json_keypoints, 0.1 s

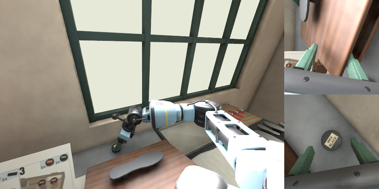R 578 -269 66, 36 30 -89, 65 -76 0, 78. L 333 -62 153, 54 -22 -81, -76 29 -58, 58. Base. Head -44 24. Camera 181 -64 543, 66 -64 -41, -70 -72 0
{"right": {"points": [535.3, -304.4, 172.6, 546.2, -231.3, 66.1, 609.7, -305.7, 66.5]}, "left": {"points": [268.5, -35.5, 250.5, 303.2, -50.5, 130.0, 362.9, -73.3, 175.5]}, "base": [0.0, 0.0, 0.000], "head": [-0.769, 0.419]}

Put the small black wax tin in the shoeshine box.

{"right": {"points": [539.5, -301.5, 160.6, 549.8, -227.8, 54.6, 613.3, -302.2, 54.1]}, "left": {"points": [270.2, -38.2, 252.0, 305.0, -53.5, 131.7, 364.5, -75.8, 177.0]}, "base": [-0.1, 0.0, 0.000], "head": [-0.767, 0.420]}
